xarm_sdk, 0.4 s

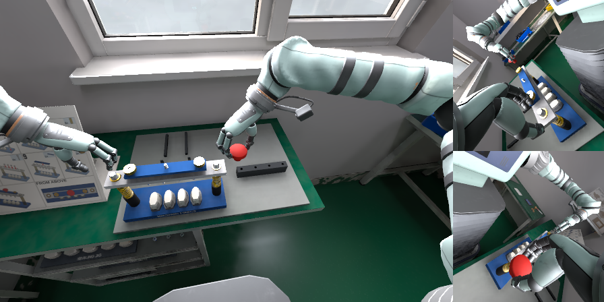R 419 -88 234, 0 -1 -100, -25 97 -1, 36, tips 13 11 105, 20 59 105, 5 58 105. L 425 228 222, 0 1 -100, -8 100 1, 39, tips 13 -14 104, 20 -65 105, 5 -65 106. Base. Head -9 41. Camera 150 -13 550, 64 -12 -76, -16 -99 2
right.set_servo_cartesian([419.2, -87.8, 234.0, -179.6, 0.0, -165.5])
right.set_gripper_position(374)
right.move_thumb(12.8, 10.6, 104.5)
right.move_index(20.0, 59.0, 105.5)
right.move_middle(5.5, 58.5, 105.3)
left.set_servo_cartesian([424.6, 228.2, 222.4, 179.7, 0.0, -175.2])
left.set_gripper_position(408)
left.move_thumb(12.7, -13.8, 104.4)
left.move_index(20.0, -64.8, 105.0)
left.move_middle(5.0, -65.4, 105.8)
base.move(0.0, 0.0, 0.0)
head.move(-9.2, 41.0)

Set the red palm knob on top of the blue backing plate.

right.set_servo_cartesian([422.3, 27.3, 254.9, -180.1, 0.1, -165.0])
right.set_gripper_position(217)
right.move_thumb(13.6, 24.9, 102.7)
right.move_index(19.1, 51.5, 104.2)
right.move_middle(5.3, 51.4, 103.2)
left.set_servo_cartesian([424.4, 228.6, 222.6, 179.8, 0.0, -175.2])
left.set_gripper_position(409)
left.move_thumb(12.6, -13.1, 104.4)
base.move(0.1, 0.0, 0.0)
